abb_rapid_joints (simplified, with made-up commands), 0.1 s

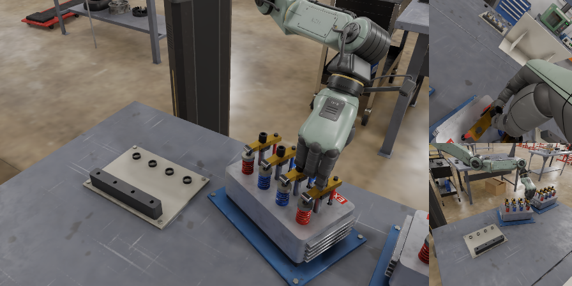R joints 10 55 43 -32 -76 57, 834 -238 199, 0 -3 -100, 41 -91 3, 3, tips 15 40 149, 23 70 150, 8 54 83, -13 51 74. Torso joints 758. Base. Camera 1205 -687 703, -69 39 -61, 50 87 -1
MoveAbsJ [10.5,54.7,42.6,-32.4,-75.8,57.3], v10, fine, tool0;
g_MoveTo 2.9;
Set_thumb [15.4,40.1,149.0];
Set_index [23.3,70.4,149.9];
Set_middle [8.1,53.9,83.1];
Set_ring [-13.5,51.1,74.2];
Set_torso [757.9];
Set_base [0.0,0.0,0.0];

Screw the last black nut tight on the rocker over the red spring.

MoveAbsJ [10.4,54.8,42.5,-32.5,-75.7,57.4], v10, fine, tool0;
g_MoveTo 0.0;
Set_thumb [20.4,40.1,148.9];
Set_index [21.3,71.4,149.9];
Set_middle [8.1,53.8,83.2];
Set_ring [-13.4,51.1,73.6];
